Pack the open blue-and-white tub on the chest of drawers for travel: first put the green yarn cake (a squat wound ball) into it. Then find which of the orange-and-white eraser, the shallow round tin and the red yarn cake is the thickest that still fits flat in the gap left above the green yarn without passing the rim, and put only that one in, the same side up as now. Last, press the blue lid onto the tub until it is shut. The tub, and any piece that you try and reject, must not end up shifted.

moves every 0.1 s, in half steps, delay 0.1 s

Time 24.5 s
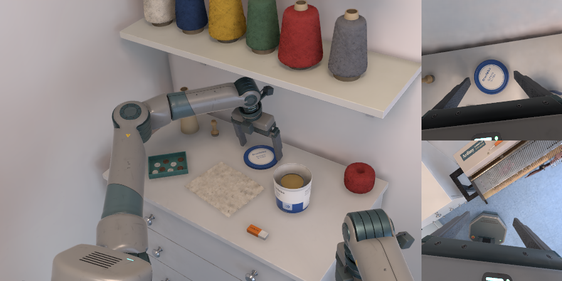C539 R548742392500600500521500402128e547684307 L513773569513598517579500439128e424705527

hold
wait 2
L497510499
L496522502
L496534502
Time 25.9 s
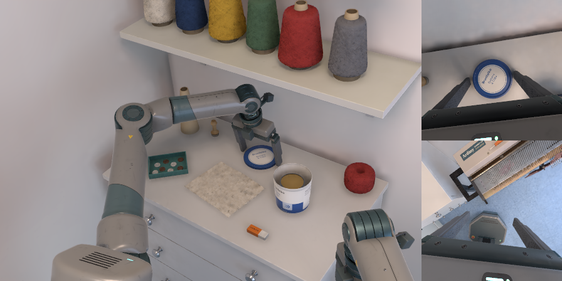C539 R548741392500600500521500402128e547684307 L513780570513598517579500439128e424707527

hold
L499496498500500500497
hold
L499496498500500500497
hold
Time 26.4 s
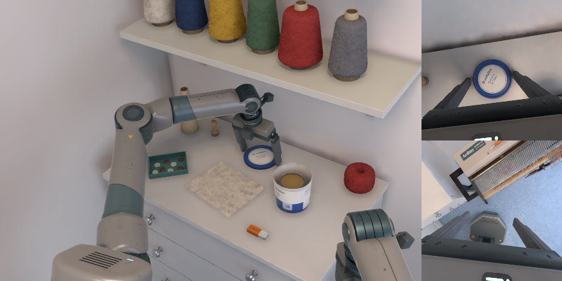C539 R548741392500600500521500402128e547684307 L513780570513598517579500439122e424707527

L498498496500500500497
hold
L497498497500500500497
hold
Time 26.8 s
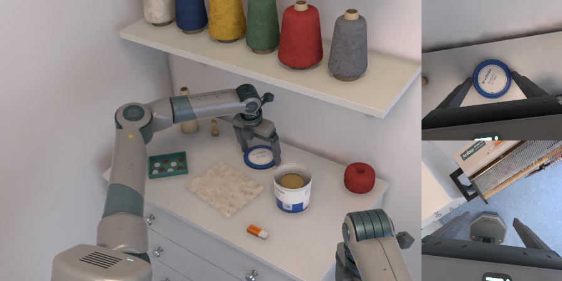C539 R548741392500600500521500402128e547684307 L513780569513598517579500439116e425707527

L497496499499500498497
hold
hold
hold
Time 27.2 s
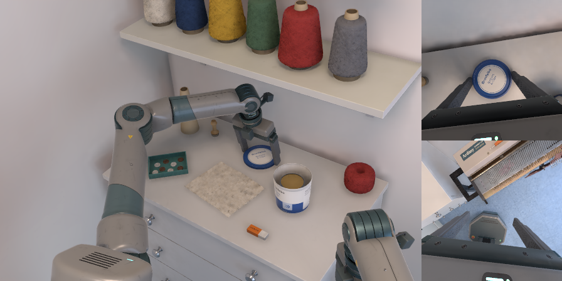C539 R548741392500600500521500402128e547684307 L513780570513598517579500439116e424707527

L498472486502500499500
L497446471506498498500
L492416445510498494500e461506499
L489398422515494489500e448516500
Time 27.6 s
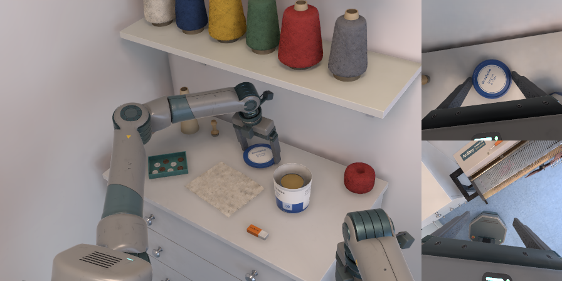C539 R548742392500600500521500402128e547684307 L513776568514597518579500439116e423707527

L489388407516494487500
L496384402518492486500
L505386404
L517394406505496496500
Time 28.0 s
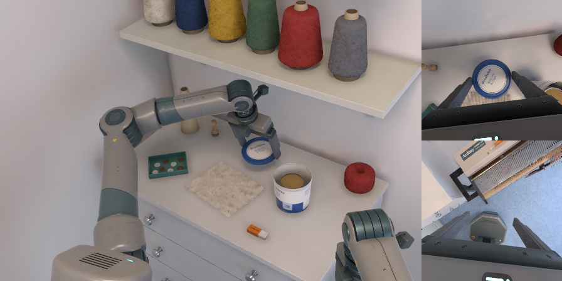C539 R548741392500600500521500402128e547684307 L512760554520594527581500441116e415709527

L531414403499498503500
L544436393493502505500
L558462380492504506500
L568482372490506506500
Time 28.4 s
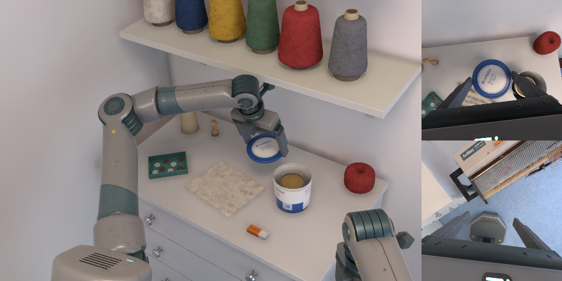C539 R548741392500600500521500402128e547684307 L517747540519594528582500442116e418696524

L569500376492508506500e585428469
L565512386
L551522409496506502500
L538526434497504499500
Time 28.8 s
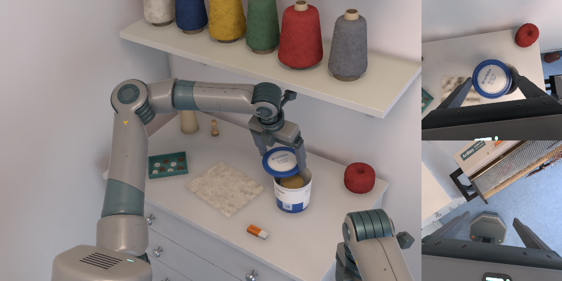C539 R548741392500600500521500402128e547684308 L527747522517596524580501440116e430683519

L521520461
hold
L502502490499502498500
hold
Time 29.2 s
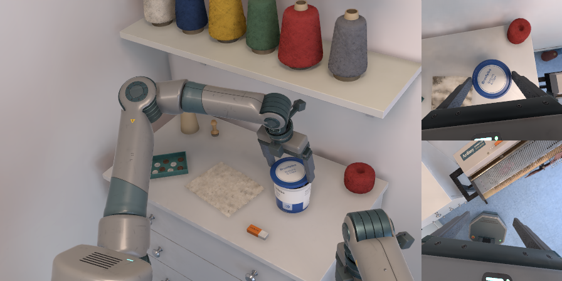C539 R548742392500600500521500402128e547684308 L531750516517596523579500439116e435681517

hold
L499498498
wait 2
L499504498
L500508500
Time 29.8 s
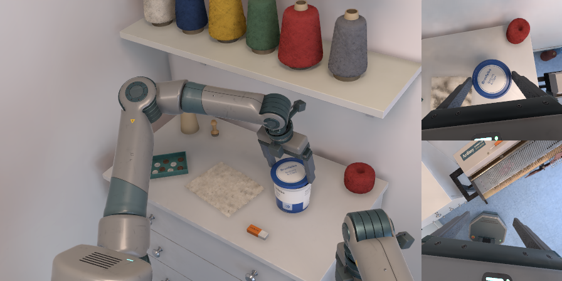C539 R548741392500600500521500402128e547684307 L531750516518596523579500438116e435681517

L499514498
L499514498
L499510498
hold
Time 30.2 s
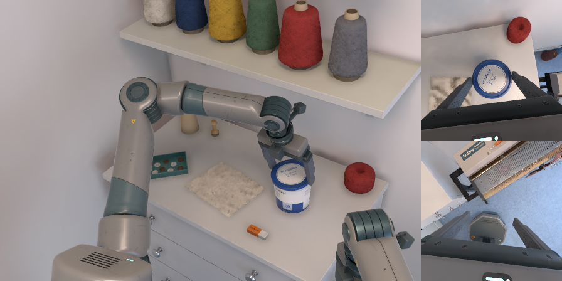C539 R548741392500600500521500402128e547684308 L531752516518596523579500438116e436681517

L503500503
L505498507
L508496508
hold
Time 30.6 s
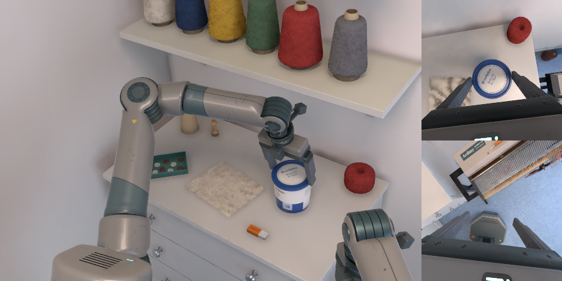C539 R548741392500600500521500402128e547684308 L532753516518596523579500438116e436682517

L503498503
L500500500498500501500
L500502500495500504500
L500504500493500505500
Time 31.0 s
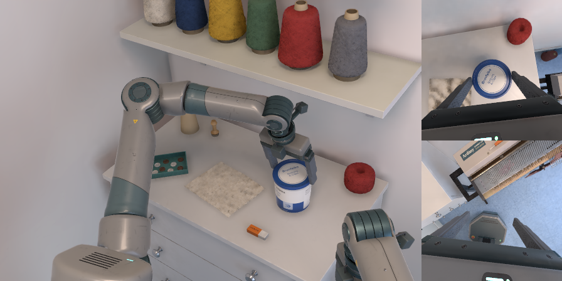C539 R548741392500600500521500402128e547684308 L533753517518596522579500438116e437682517

L499504498492500508500
L499504498492500508500
L499502498493500505500
hold
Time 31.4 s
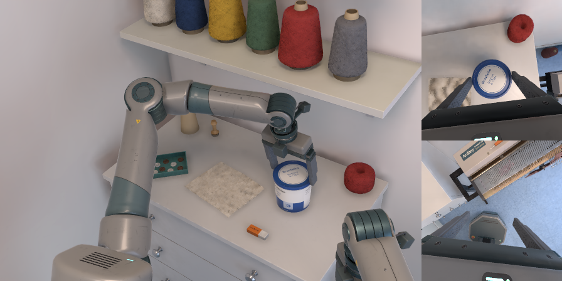C539 R548741392500600500521500402128e547684308 L533754517514597518579500438116e439682517

hold
hold
hold
L497500497500500500509
hold
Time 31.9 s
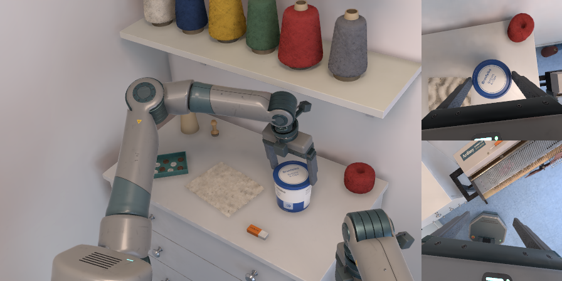C539 R548741392500600500521500402128e547684308 L533754517514598517579500438116e439682517

hold
hold
L499488498
L497476499
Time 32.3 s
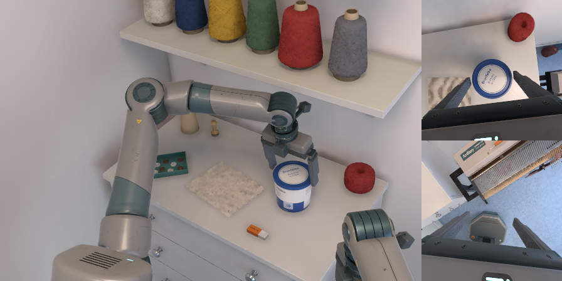C539 R548741392500600500521500402128e547684308 L533754517513598517579500438125e439682517

L497470499
hold
hold
hold
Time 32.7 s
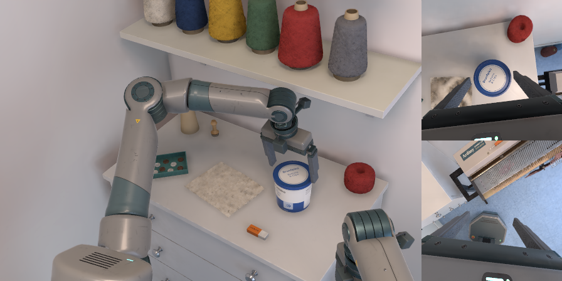C539 R548741392500600500521500402128e547684308 L533751517514598517579500438125e439681517

hold
L499496498500500500460
L498496496500500500460
L498496496500500500474
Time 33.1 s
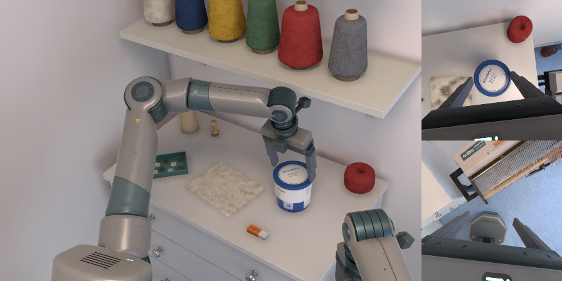C539 R548741392500600500521500402128e547684308 L533751518513598517579500438095e439681517

hold
L499500498
L499506498
L499514498
L499520498
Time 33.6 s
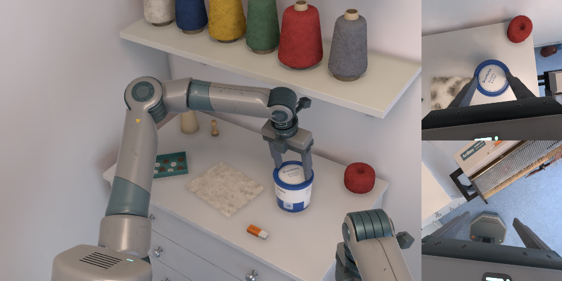C539 R548741392500600500521500402128e547684308 L533751517513598517579500438084e439681517

L499522498
L499526498
L499532498500498500500
L497532499
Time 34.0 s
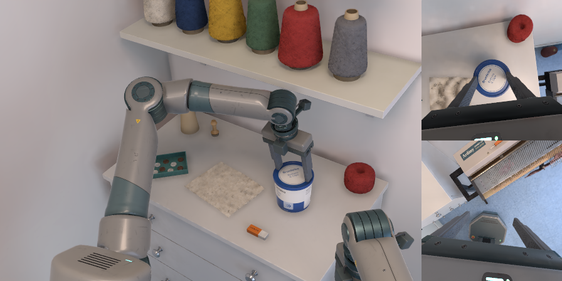C539 R547741392500600500521500402128e547684308 L533752517514598517579500438084e439681517

hold
hold
hold
L497508499
L497484497
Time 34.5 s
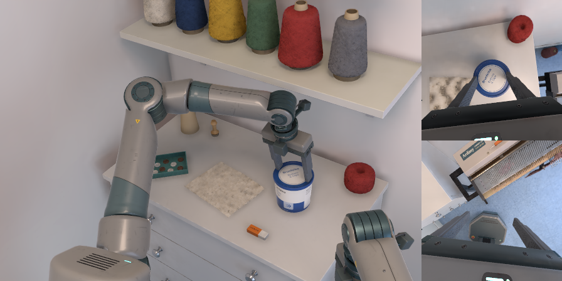C539 R547741392500600500521500402128e547684308 L533752517514597518579500439084e440681517

L488464488
L477442471e482486494
L456424442
L438420420
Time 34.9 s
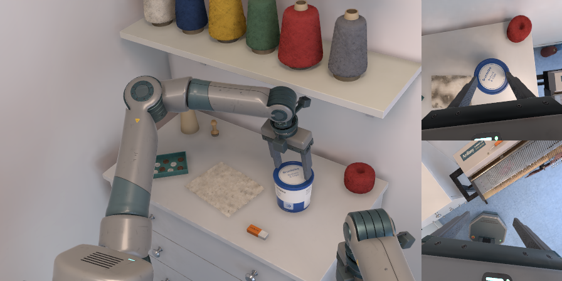C539 R548742392500600500521500402128e547684308 L532748515513598517579500439084e438680516

L426424407
L425428404
L431440412
L442452429
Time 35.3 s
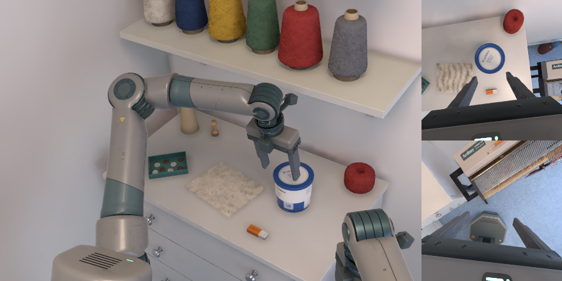C539 R548741392500600500521500402128e547684308 L521737502514597517579500439084e431676514

L460468452
hold
hold
hold
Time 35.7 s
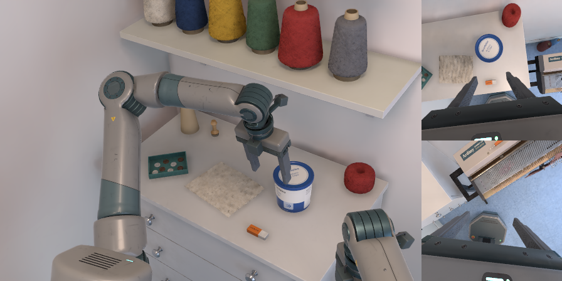C539 R548741392500600500521500402128e547684308 L515732495514598517579500439084e426673513

hold
hold
hold
hold
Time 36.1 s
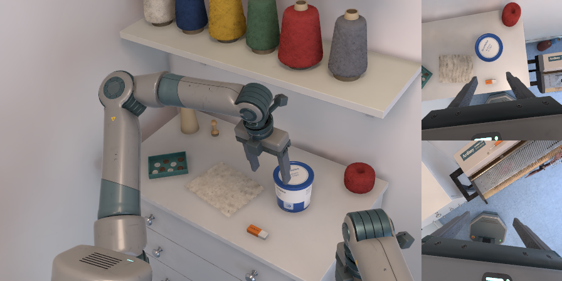C539 R548741392500600500521500402128e547684308 L515732495513598517579500439084e426673512

hold
hold
hold
hold
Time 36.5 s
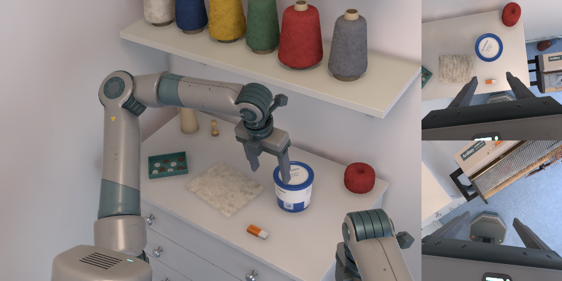C539 R548741392500600500521500402128e547684308 L515732495513598517579500439084e426673513

done
